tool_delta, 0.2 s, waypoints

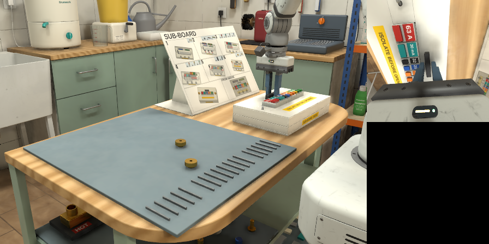R 294 295 1114, 0 100 0, -74 1 67, 18. Base. Camera 373, 0 34 94, 100 1 0

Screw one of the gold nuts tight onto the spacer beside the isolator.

R515502474500500498500 B500500500
